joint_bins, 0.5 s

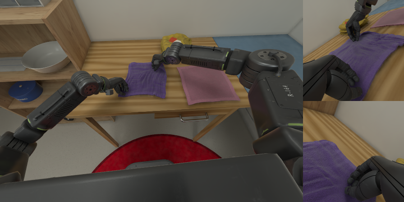R joints 83 32 -100 81 61 -36 53, 643 -76 795, 4 22 -98, 96 27 10, 5, tips 13 30 105, 18 49 105, 3 48 105, -10 49 102, -23 51 92. L joints 36 44 -45 116 52 -60 31, 486 90 796, -5 -31 -95, -89 45 -10, 10, tips 12 -28 104, 17 -50 105, 4 -51 105, -11 -51 102, -23 -53 92. Torso joints 604. Base. Head -6 57. Camera 120 -6 1264, 54 -5 -84, -10 -100 0

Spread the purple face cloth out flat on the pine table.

127 132 129 120 141 133 110 23 127 128 128 128 128 128 128 128 128 128 128 128 128 128 128 128 128 128 128 128 128 128 32 128 127 129 128 128 128 128 128 128 128 128 128 128 128 128 128 128 128 128 128 128
